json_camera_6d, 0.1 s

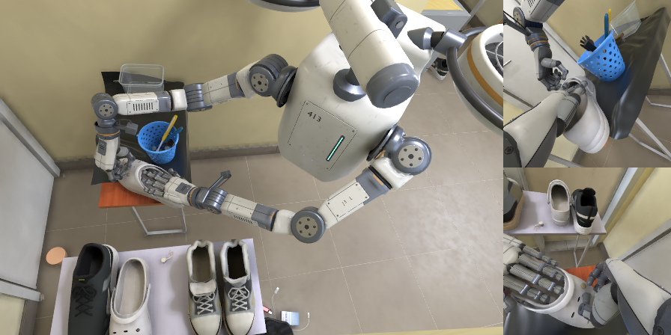R -388 9 926, 22 42 88, -48 83 -27, 6, tips 17 32 106, 18 62 108, 6 43 74, -10 40 66, -22 39 59. L -255 91 973, -42 38 82, 78 62 11, 33, tips 55 -104 74, 26 -141 100, 3 -163 88, -18 -149 92, -40 -122 86. Camera 931, 13 -50 -85
{"right": {"position": [-0.388, 0.009, 0.926], "rotation": [0.849, 0.363, -0.383, -0.480, 0.834, -0.273], "gripper": 0.006, "thumb": [0.017, 0.032, 0.106], "index": [0.018, 0.062, 0.108], "middle": [0.006, 0.043, 0.074], "ring": [-0.010, 0.040, 0.066], "little": [-0.022, 0.039, 0.059]}, "left": {"position": [-0.255, 0.091, 0.973], "rotation": [0.465, -0.689, 0.556, 0.778, 0.618, 0.115], "gripper": 0.033, "thumb": [0.055, -0.104, 0.074], "index": [0.026, -0.141, 0.100], "middle": [0.003, -0.163, 0.088], "ring": [-0.018, -0.149, 0.092], "little": [-0.040, -0.122, 0.086]}}

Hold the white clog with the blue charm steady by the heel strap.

{"right": {"position": [-0.389, 0.010, 0.926], "rotation": [0.849, 0.363, -0.384, -0.480, 0.834, -0.273], "gripper": 0.006, "thumb": [0.017, 0.032, 0.106], "index": [0.018, 0.062, 0.108], "middle": [0.006, 0.043, 0.074], "ring": [-0.010, 0.040, 0.066], "little": [-0.021, 0.039, 0.059]}, "left": {"position": [-0.250, 0.102, 0.983], "rotation": [0.470, -0.691, 0.549, 0.807, 0.588, 0.049], "gripper": 0.018, "thumb": [0.055, -0.104, 0.075], "index": [0.027, -0.143, 0.097], "middle": [0.007, -0.139, 0.115], "ring": [-0.018, -0.143, 0.099], "little": [-0.040, -0.124, 0.084]}}
